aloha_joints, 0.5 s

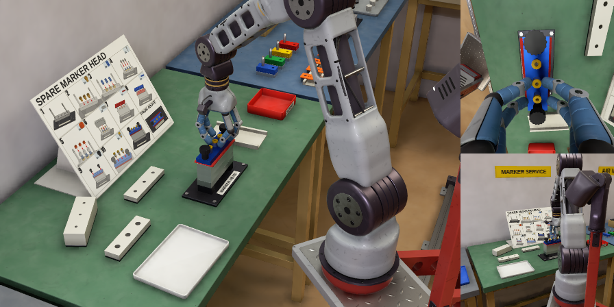R joints 72 18 113 0 49 -23, 438 -454 130, 0 0 -100, 66 -75 -1, 14, tips 19 -15 147, 18 15 147, -18 24 147, -18 -24 147. Torso joints 378. Base. Camera 1003 909 1078, -33 -76 -56, -91 41 0
[1.262, 0.312, 1.977, -0.004, 0.859, -0.407, 0.11, 0.019, -0.015, 0.147, 0.018, 0.015, 0.147, -0.018, 0.024, 0.147, -0.018, -0.024, 0.147, 0.378, 0.000, 0.000, 0.000]

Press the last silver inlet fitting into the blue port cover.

[1.261, 0.302, 1.973, -0.005, 0.872, -0.431, 0.22, 0.019, -0.022, 0.146, 0.018, 0.022, 0.146, -0.018, 0.024, 0.146, -0.018, -0.024, 0.146, 0.378, 0.000, 0.000, 0.000]
